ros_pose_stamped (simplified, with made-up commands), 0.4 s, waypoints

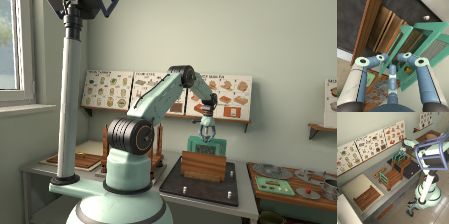R 598 -213 207, 3 0 -100, 100 -1 3, 24, tips 0 -20 146, 17 10 146, -17 10 146. Base. Camera -627 -283 533, 96 25 -14, 26 -97 5
pose: {position: {x: 0.5982, y: -0.2135, z: 0.2073}, orientation: {x: 0.712, y: 0.702, z: 0.012, w: 0.009}}
gripper: {position: 0.0238}
thumb: {thumb_x: 0.0000, thumb_y: -0.0200, thumb_z: 0.1463}
index: {index_x: 0.0171, index_y: 0.0099, index_z: 0.1465}
middle: {middle_x: -0.0173, middle_y: 0.0098, middle_z: 0.1464}
base: {forward: 0.0000, left: 0.0000, turn_left: 0.000}

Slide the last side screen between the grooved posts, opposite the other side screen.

pose: {position: {x: 0.5982, y: -0.2135, z: 0.1833}, orientation: {x: 0.710, y: 0.704, z: 0.013, w: 0.014}}
gripper: {position: 0.0154}
thumb: {thumb_x: 0.0000, thumb_y: -0.0160, thumb_z: 0.1463}
index: {index_x: 0.0131, index_y: 0.0079, index_z: 0.1465}
middle: {middle_x: -0.0133, middle_y: 0.0078, middle_z: 0.1464}
base: {forward: 0.0000, left: 0.0008, turn_left: 0.000}
